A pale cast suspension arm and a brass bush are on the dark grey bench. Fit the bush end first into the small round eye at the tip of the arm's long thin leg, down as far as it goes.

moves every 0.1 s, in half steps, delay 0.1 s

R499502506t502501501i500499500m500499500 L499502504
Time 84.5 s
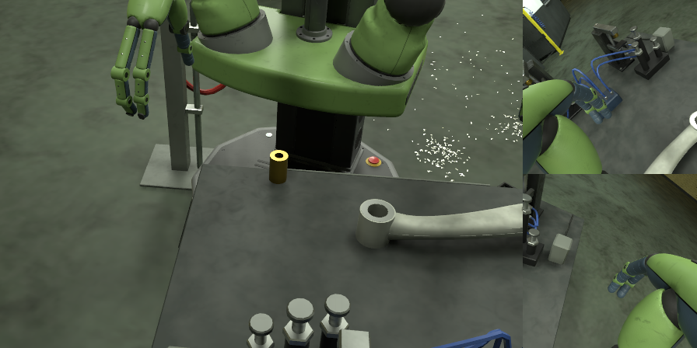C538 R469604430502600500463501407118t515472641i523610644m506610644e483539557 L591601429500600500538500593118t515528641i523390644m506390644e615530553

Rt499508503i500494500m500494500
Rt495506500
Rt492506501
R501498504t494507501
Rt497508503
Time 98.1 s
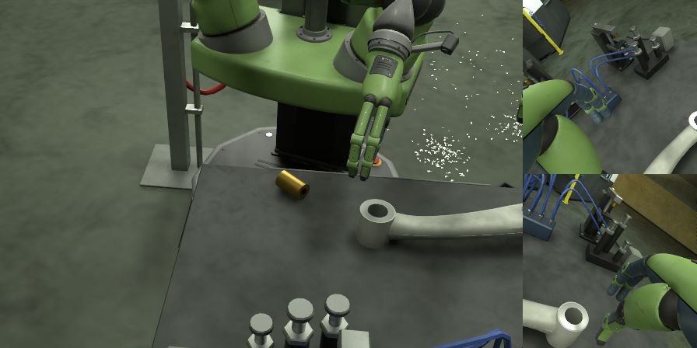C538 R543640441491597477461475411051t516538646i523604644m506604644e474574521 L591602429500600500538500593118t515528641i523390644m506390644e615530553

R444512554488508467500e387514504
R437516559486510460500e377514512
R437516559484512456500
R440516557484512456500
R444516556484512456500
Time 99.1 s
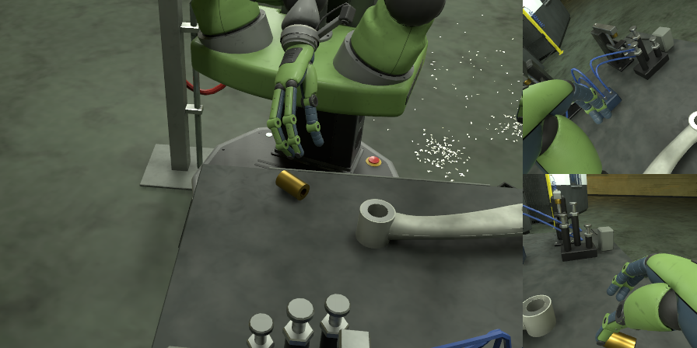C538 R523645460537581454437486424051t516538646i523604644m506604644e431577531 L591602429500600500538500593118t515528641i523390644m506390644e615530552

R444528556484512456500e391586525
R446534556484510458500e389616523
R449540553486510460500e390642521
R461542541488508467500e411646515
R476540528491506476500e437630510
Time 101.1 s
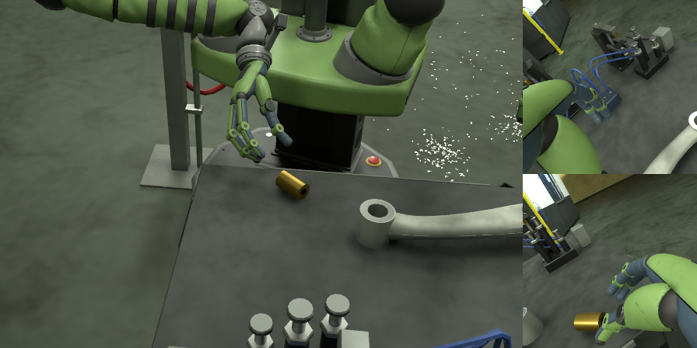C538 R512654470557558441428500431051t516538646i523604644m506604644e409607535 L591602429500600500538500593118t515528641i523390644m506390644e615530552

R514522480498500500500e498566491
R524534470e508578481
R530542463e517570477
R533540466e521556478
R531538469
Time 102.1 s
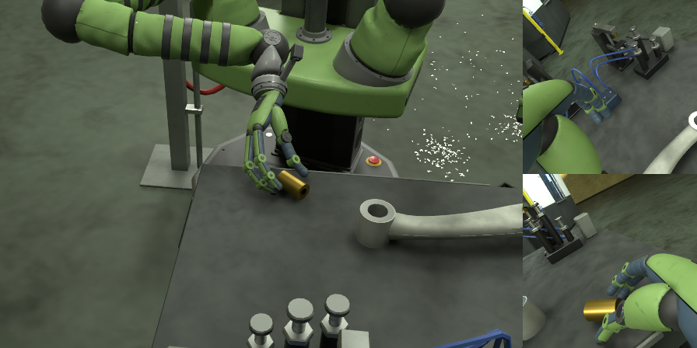C538 R519663461557557441428500431051t516538646i523604644m506604644e415620527 L591602429500600500538500593118t515528641i523390644m506390644e615531553

hold
hold
Rt502513499i500492500m500491500
Rt503521497i500489500m500490500
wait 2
Rt502509498i500497500m500497500
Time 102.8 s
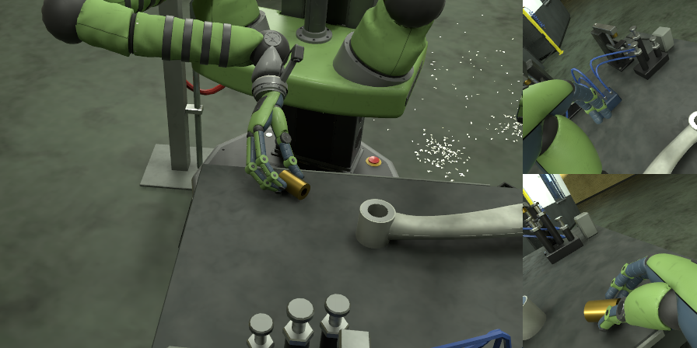C538 R520663461557557441428500431026t518554644i523595644m506596644e416620527 L591602429500600500538500593118t515528641i523390644m506390644e615531553

Rt503512496i500495499m500495499
Rt503515495i499493499m501493499
Rt503517494i499491499m501491499
Rt502517495i499489500m501490499
Rt501517494i499487500m501489499
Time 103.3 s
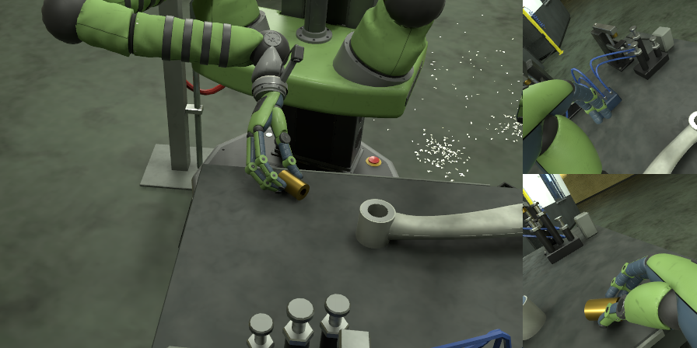C538 R520663461557557441428500431024t520556643i523595643m506595644e416620527 L591602429500600500538500593118t515528641i523390644m506390644e615531553

hold
hold
R501480504
R502458502500500502500
R504438501501494515500
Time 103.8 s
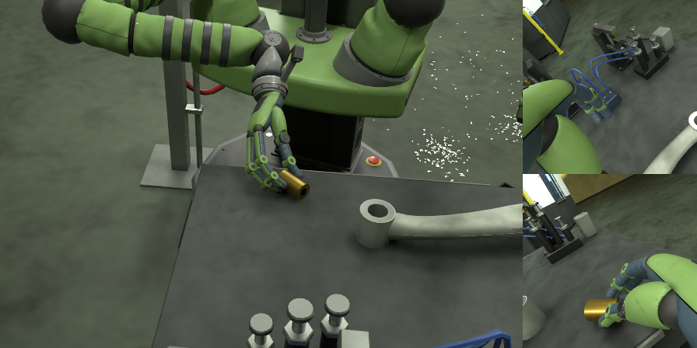C538 R520663461557557441428500431024t519555643i523594643m506594644e416620527 L591602429500600500538500593118t515528641i523390644m506390644e615531553

R507428497505488527500
R511428494507480538500
R514432491508478542500
R519440487509476545500
R522446484509476547500
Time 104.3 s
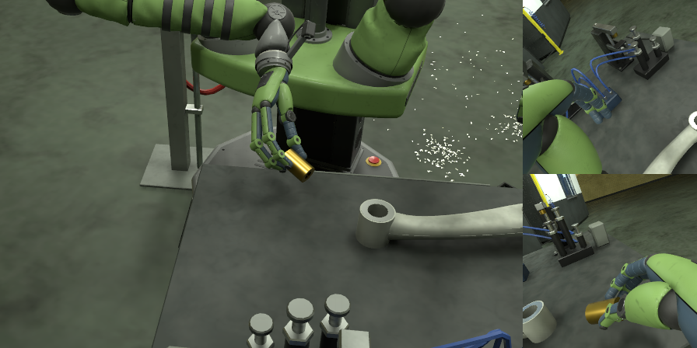C538 R521650459550570448436489424023t519555643i523593643m506594644e419600529 L591602429500600500538500593118t515528641i523390644m506390644e615531553

R526454481509476547500
R529460479507476546500
R533466478507478544500
R533470476507478544500
R536476475507478544500
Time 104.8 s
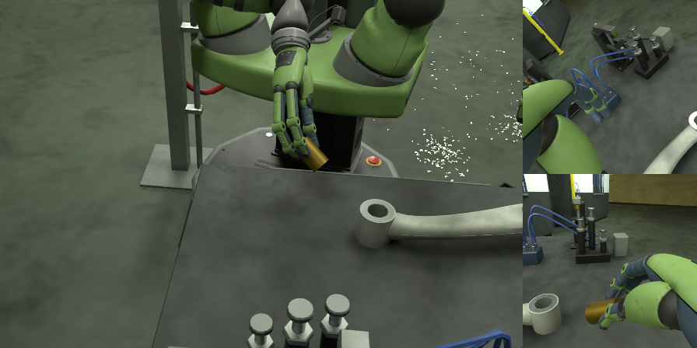C538 R524643456534585459452478415023t519555643i523593643m506594644e427587529 L591602429500600500538500593118t515528641i523390644m506390644e615531553

R536482473509476547500
R538484473509476547500e563492472
R540486473509476545500
R540488473507476544500
R540492473507476544500
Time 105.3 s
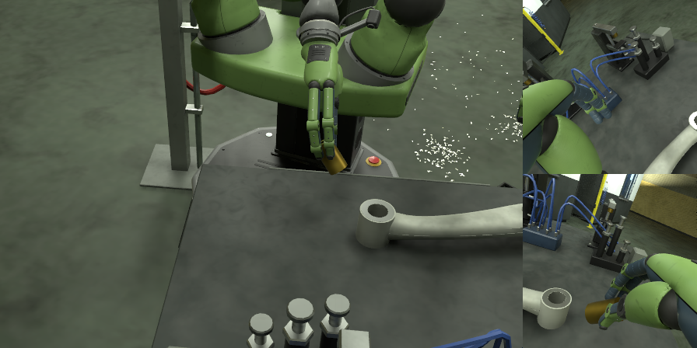C538 R530640451512594469474473407023t519555643i523593643m506594644e441579526 L591602429500600500538500593118t515528641i523390644m506390644e615530553

R540494471507476544500
R541494469507476544500
R543496470507476544500
R545498468507476544500e582528470
R548500467507478544500
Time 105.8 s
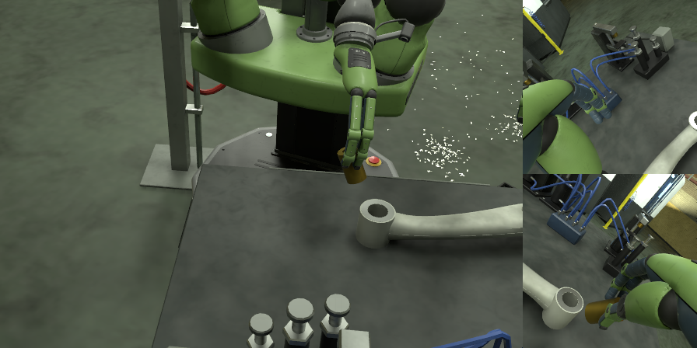C538 R537639444487596475498475403023t519555643i523593643m506594644e456576523 L591602429500600500538500593118t515528641i523390644m506390644e615530553

R548504467507478544500
R543506470505482538500
R535506477504484529500
R523504486
R513502495500494508500
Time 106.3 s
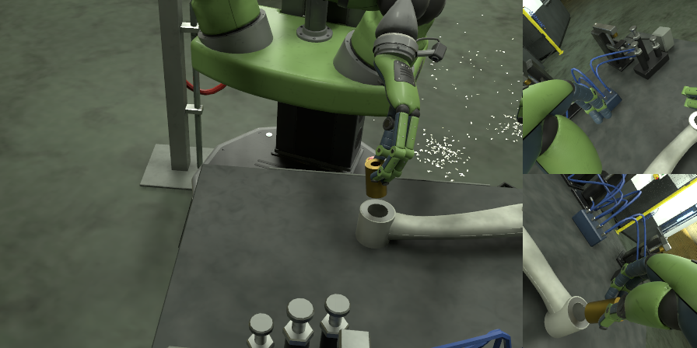C538 R544640438464590477518482403023t519555643i523593643m506594644e473578520 L591602429500600500538500593118t515528641i523390644m506390644e615530553

hold
hold
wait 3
R499500504
R497500504
hold
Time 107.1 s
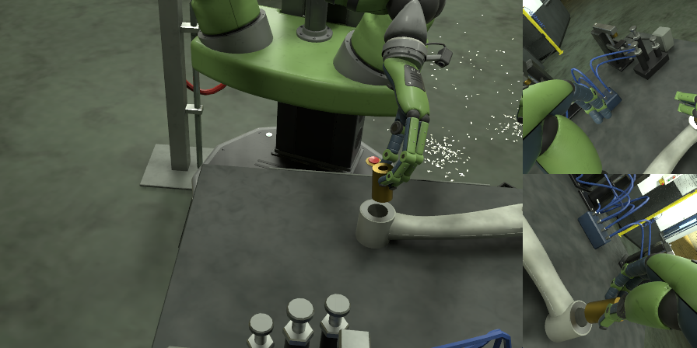C538 R546640436462589476521483404023t519555643i523593643m506593644e476578519 L591602429500600500538500593118t515528641i523390644m506390644e615530553

hold
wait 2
R501504504498500502500
R501508504496500501500
R502512502493500503500
R502514502493500503500
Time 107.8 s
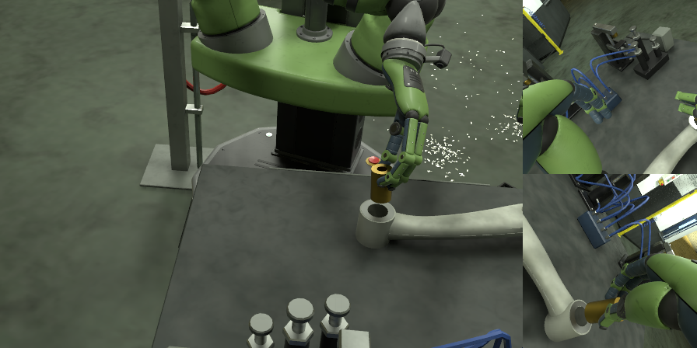C538 R545641436461589476521483404023t519555643i523593643m506593644e476578519 L591602429500600500538500593118t515528641i523390644m506390644e615530553

R502516502493500505500
R502516502493500505500
R500516502493500505500
R502516502
R502516502
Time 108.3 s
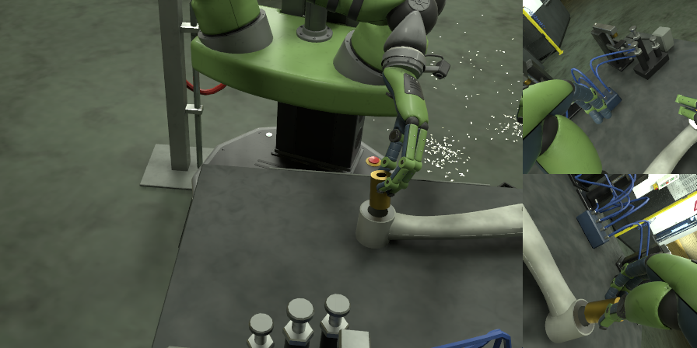C538 R545644436458586471522479405023t519555643i523593643m506593644e477579519 L591602429500600500538500593118t515528641i523390644m506390644e615530553

R502514502500500500500
R500510502504500501500
R499506504506500501500
R499502506508500502500e499532485
R501498506512500502500e501534486
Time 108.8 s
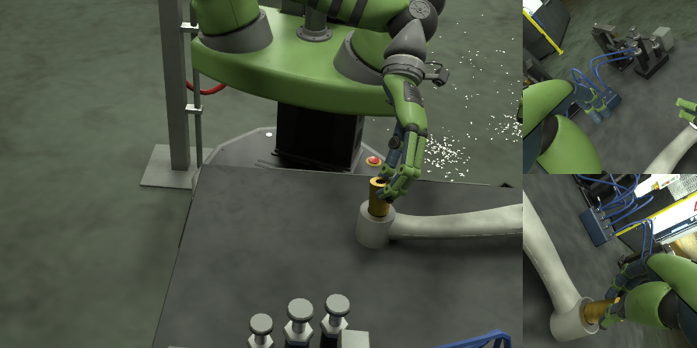C538 R545646435458586472522480404023t519555643i523593643m506593644e478580518 L591602429500600500538500593118t515528641i523390644m506390644e615530553

R499496506516500503500
R500494502518500504500
R502494500517500506500
R502494498517500506500
R502496498520500504500
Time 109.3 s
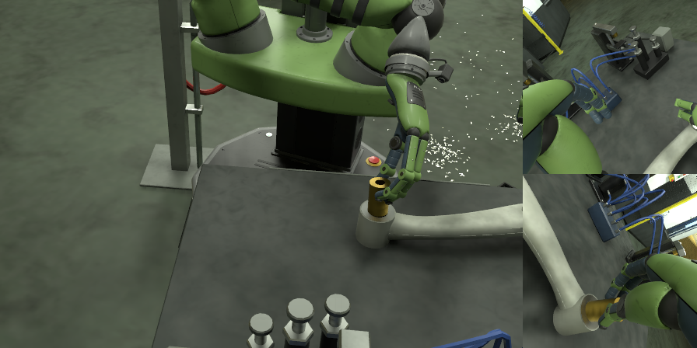C538 R545646436456588481522490403023t519555643i523594643m506594644e479582518 L591602429500600500538500593118t515528641i523390644m506390644e615530553

R502498498518500504500
R502500498516500503500
R502504500
R502510502
R499512504500500500500
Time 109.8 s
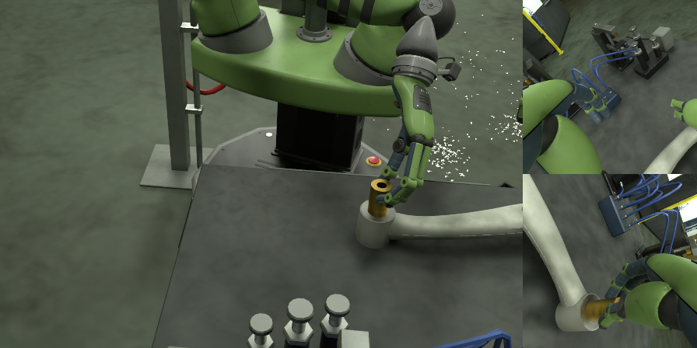C538 R546645435453588490522501402023t519556643i523594643m506594644e483584517 L591602429500600500538500593118t515528641i523390644m506390644e615530553

R499514504496500499500
R499514504
R499514504496500499500
R499514504
R499512504
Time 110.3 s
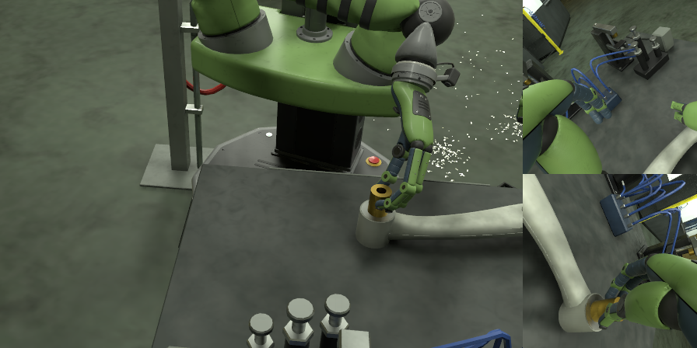C538 R546648434454588489522500402023t519555643i523594643m506594644e483585517 L591602429500600500538500593118t515528641i523390644m506390644e615530553

R499510504
hold
hold
hold
Rt499497501i500503500m500503500
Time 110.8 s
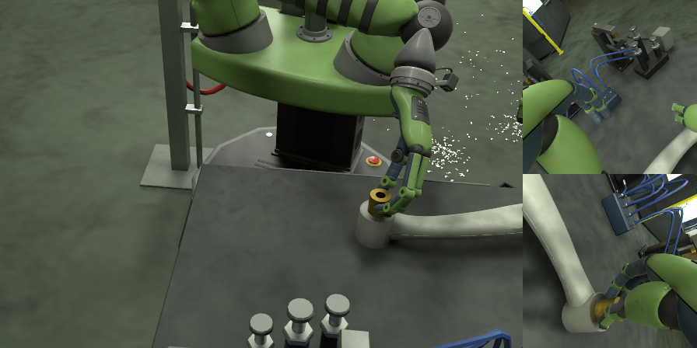C538 R546649434454588489522499402023t519555643i523594643m506594644e483585517 L591602429500600500538500593118t515528641i523390644m506390644e615530553

Rt495481502i500511500m500511500
Rt494476502i500514499m500515499
Rt496482501i500510499m500509499
R501502504t500497500i500499500m500499500
Rt502505500i500495501m500495501
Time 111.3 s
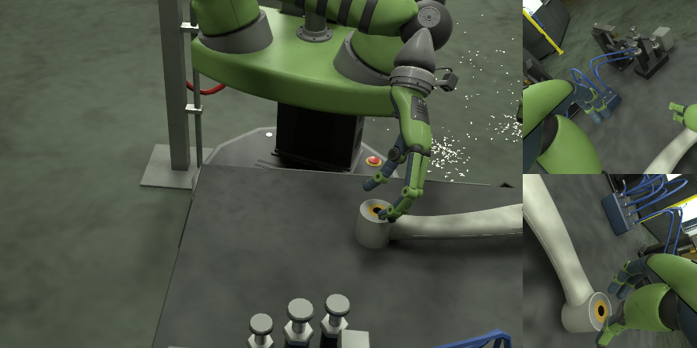C538 R545649434454588489522499402058t514534646i524607643m506607643e483585517 L591602429500600500538500593118t515528641i523390644m506390644e615530553

Rt502506500i500495501m500495501
Rt501505500
hold
hold
R491500515
R483500525
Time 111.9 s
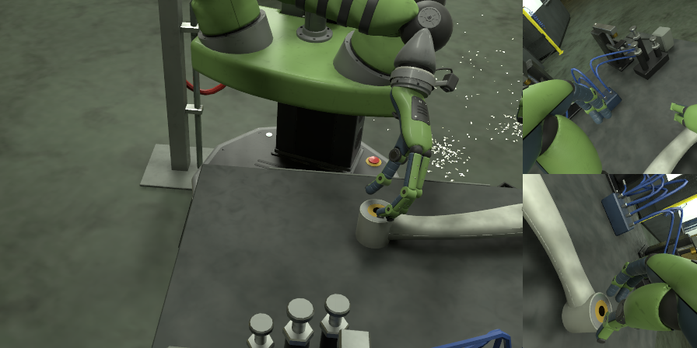C538 R546649434454588489522499402046t516541646i523602644m506601644e483585517 L591602429500600500538500593118t515528641i523390644m506390644e615530553

R480502529
R485508525
R491512516
R496512509e491536484
Re495534485
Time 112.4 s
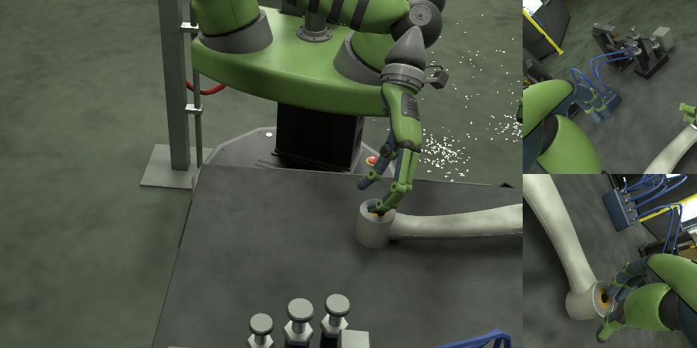C538 R543650438454588488522499402046t516541646i523602644m506601644e479583517 L591602429500600500538500593118t515528641i523390644m506390644e615530553

Ri499498500
Ri500497501
Ri500496501
Ri501495501
hold
R497504505t499476502i500472500m500475500
R496490507t499458499i500474499m500481500
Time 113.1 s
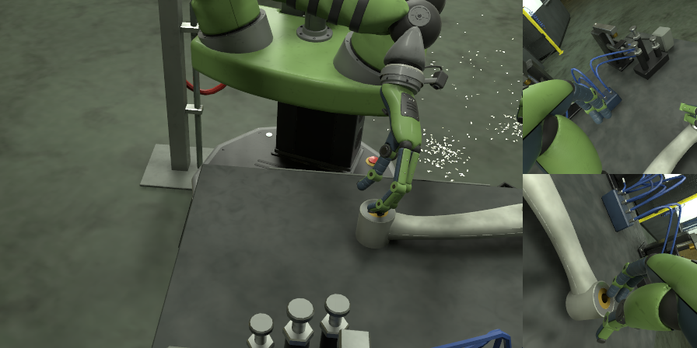C538 R543651438454588488522498403045t516540646i523600644m506600644e478584517 L591602429500600500538500593118t515528641i523390644m506390644e615530552

R493474513t499458497i501486499m500493499
R486446520t500469495i500505499m500510499
R478424526502500500500t500481500i500518501m500516500
R472412529t500484499i500522500m500517500e467478510
R465410532t500482497i500520500m500517500e461480511
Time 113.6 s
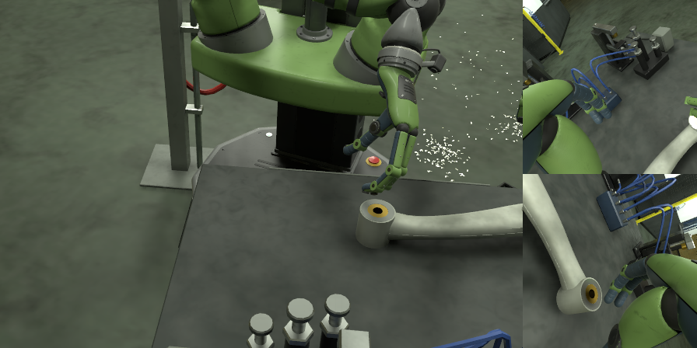C538 R540642440454588489522499403091t515489645i523594644m506596644e476580519 L591602429500600500538500593118t515528641i523390644m506390644e615530553

R465420530t500486496i500513500
R468432528502500500500i500506500
R475448524
R480462516
R487478512
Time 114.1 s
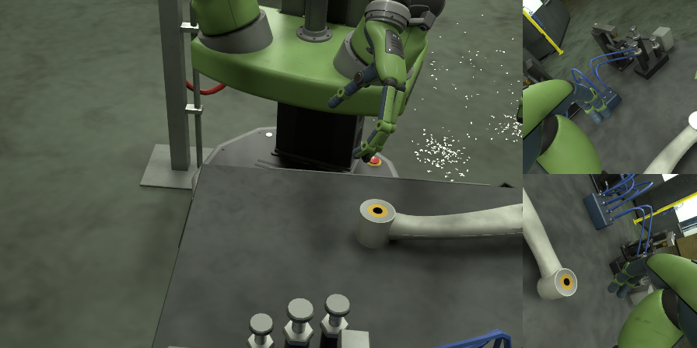C538 R534628445454588489522500403118t515473641i523610644m506610644e470572523 L591602429500600500538500593118t515528641i523390644m506390644e615530553

hold
hold
R501500504
hold
hold
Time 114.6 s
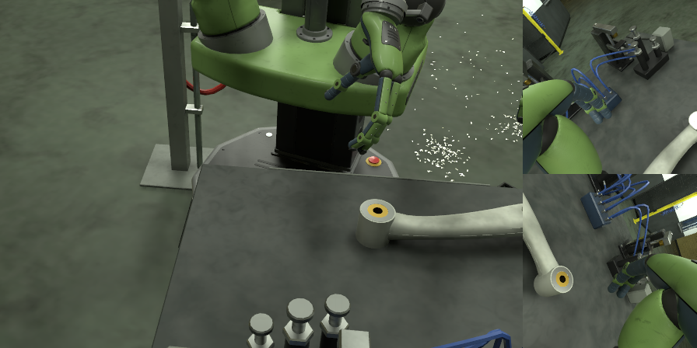C538 R533626446453588489522500403118t515473641i523610644m506610644e468570524 L591602429500600500538500593118t515528641i523390644m506390644e615530552

hold
hold
hold
hold
hold
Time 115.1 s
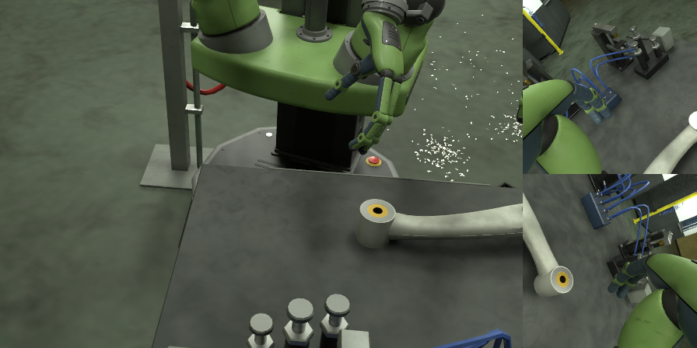C538 R533626446453588490522500403118t515473641i523610644m506610644e468570524 L591602429500600500538500593118t515528641i523390644m506390644e615530552

done
